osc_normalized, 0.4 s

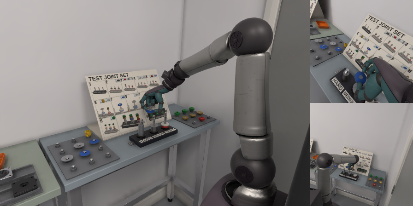R 514 -76 106, -4 26 -97, 99 17 1, 20, tips 17 22 107, 17 70 108, 6 45 65, -10 42 57, -22 41 52. Base. Camera -28 547 428, 61 -73 -32, -76 -64 3

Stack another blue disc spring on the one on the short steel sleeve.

[-0.021, -0.042, -0.054, 0.000, 0.000, 0.000, 0.89, 0.000, 0.000, 0.000, 0.000, 0.000, 0.000, 0.000, 0.000, 0.000, 0.000, 0.000, 0.000, 0.000, 0.000, 0.000, 0.000, 0.000, 0.000]
